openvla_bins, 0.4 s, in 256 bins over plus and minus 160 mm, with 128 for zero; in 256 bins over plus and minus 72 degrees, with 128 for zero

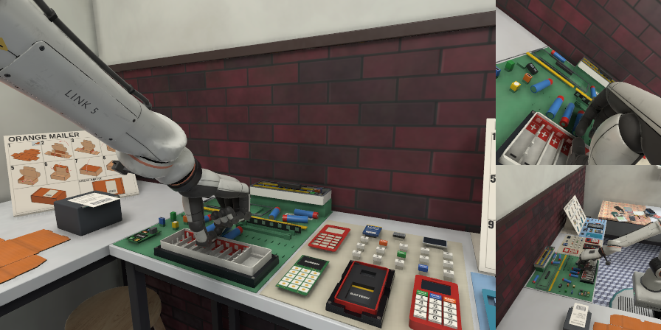R -66 160 666, 11 93 34, 50 -35 79, 0, tips 24 54 154, 26 80 157, 9 61 105, -14 57 94, -30 55 85. Base. Camera 309, -3 -98 -20

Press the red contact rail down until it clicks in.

128 141 131 128 128 128 1 129 127 128 128 128 128 128 128 128 128 128 128 128 128 128 128 128 128
